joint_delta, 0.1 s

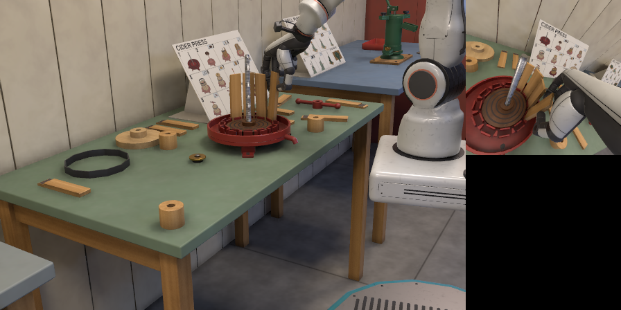R joints 27 -7 132 -23 20 30, 514 -220 911, 10 7 -99, 72 -69 3, 19, tips 24 38 155, 24 93 157, 9 64 89, -14 61 80, -31 59 73. Torso joints 420. Base. Camera 92 1375 1302, 32 -89 -34, -95 -32 -3

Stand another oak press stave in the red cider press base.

R502501501503497498503t500497500i500503500m500500500r500500500l501500500 B500500500
